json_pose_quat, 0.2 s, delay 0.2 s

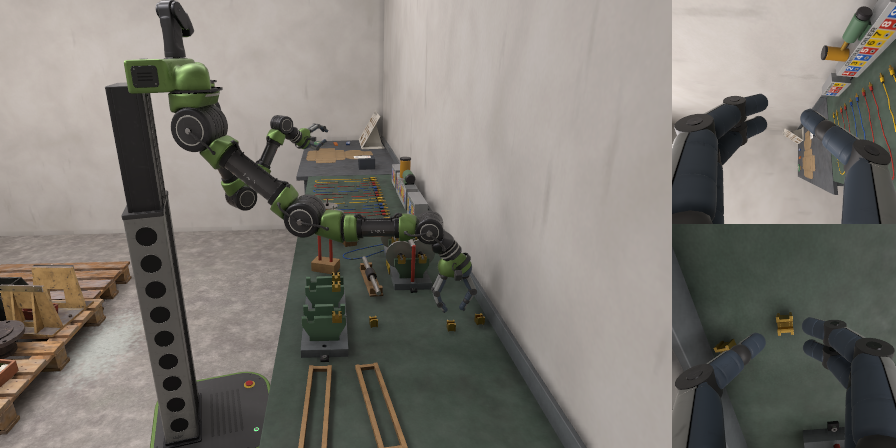R 704 -560 940, -4 -11 -99, -95 30 0, 34, tips 0 -26 146, 12 25 147, -12 25 147. L 603 462 1259, 91 42 -2, -2 -1 -100, 30, tips 0 24 145, 12 -23 146, -12 -23 146. Base. Camera 102 -1550 1600, 25 90 -35, 96 -27 -2
{"right": {"position": [0.704, -0.560, 0.940], "rotation": [0.048, 0.590, -0.805, 0.035], "gripper": 0.034, "thumb": [0.000, -0.026, 0.146], "index": [0.012, 0.025, 0.147], "middle": [-0.012, 0.025, 0.147]}, "left": {"position": [0.603, 0.462, 1.259], "rotation": [0.591, -0.602, 0.384, -0.376], "gripper": 0.030, "thumb": [0.000, 0.024, 0.145], "index": [0.012, -0.023, 0.146], "middle": [-0.012, -0.023, 0.146]}, "base": [0.000, 0.000, 0.000]}

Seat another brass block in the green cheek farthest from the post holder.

{"right": {"position": [0.704, -0.559, 0.926], "rotation": [0.048, 0.591, -0.804, 0.036]}, "left": {"position": [0.604, 0.462, 1.259]}}
